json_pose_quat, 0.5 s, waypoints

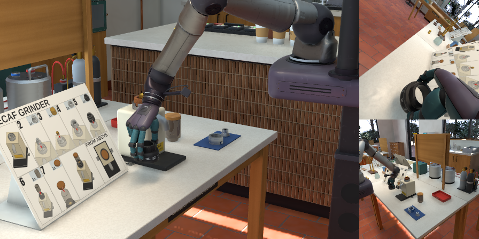R 476 234 94, -1 0 -100, 12 99 0, 67, tips 15 5 125, 23 87 126, 6 87 125, -10 43 55, -22 42 50. Base. Camera -216 1616 675, 37 -88 -30, -92 -39 1
{"arm": {"position": [0.476, 0.234, 0.094], "rotation": [0.005, -0.062, -0.998, 0.002], "gripper": 0.067, "thumb": [0.015, 0.005, 0.125], "index": [0.023, 0.087, 0.126], "middle": [0.006, 0.087, 0.125], "ring": [-0.010, 0.043, 0.055], "little": [-0.022, 0.042, 0.050]}, "base": [0.000, 0.000, 0.000]}

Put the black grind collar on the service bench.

{"arm": {"position": [0.471, 0.237, 0.051], "rotation": [0.001, -0.301, -0.954, 0.006], "gripper": 0.053, "thumb": [0.015, 0.027, 0.124], "index": [0.022, 0.078, 0.126], "middle": [0.006, 0.075, 0.124], "little": [-0.022, 0.042, 0.051]}}
